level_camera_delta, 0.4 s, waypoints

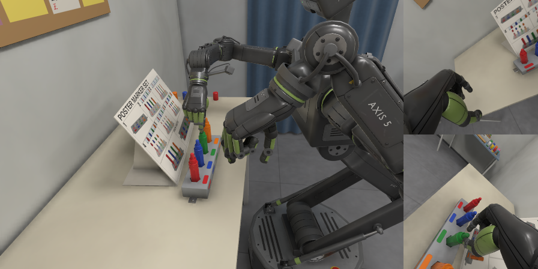R -37 451 767, -2 100 -1, -19 -1 -98, 6, tips 15 31 124, 16 61 125, 6 45 63, -10 43 56, -22 41 51. L 59 298 386, 0 100 0, 100 0 -9, 27, tips 15 -17 125, 15 -75 125, 6 -44 74, -10 -41 66, -21 -39 59. Base. Camera 599, -4 53 85, 100 8 0

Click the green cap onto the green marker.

R500448500500499500506t500496500i499505500m500499508r500499507l501498505 L500500500500500500500t500500500i500499500m500500500r500500500l500500500 B500500500
